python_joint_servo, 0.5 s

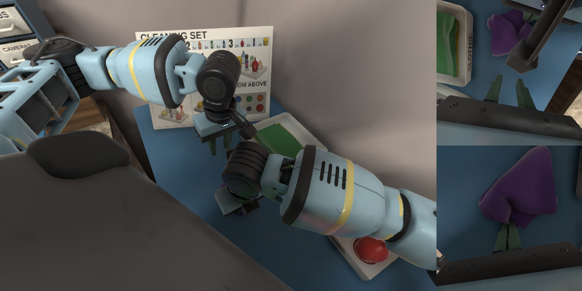R joints 105 -4 -97 97 73 -87 39, 362 103 -6, 4 -1 -100, 89 -46 4, 2. L joints 108 52 -81 121 83 -93 -49, 439 221 81, 1 -1 -100, -89 46 -1, 30. Torso joints 369. Base. Head 36 52. Camera 188 44 483, 50 36 -79, 59 -81 0
right.servo_j([1.829, -0.066, -1.688, 1.686, 1.265, -1.523, 0.684])
right.gripper.move(0.002)
left.servo_j([1.882, 0.908, -1.419, 2.107, 1.451, -1.616, -0.859])
left.gripper.move(0.030)
torso.move(0.369)
base.move(0.000, 0.000, 0.000)
head.move(0.629, 0.908)

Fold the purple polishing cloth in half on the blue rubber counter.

right.servo_j([1.851, -0.053, -1.659, 1.725, 1.290, -1.553, 0.701])
right.gripper.move(0.000)
head.move(0.627, 0.908)
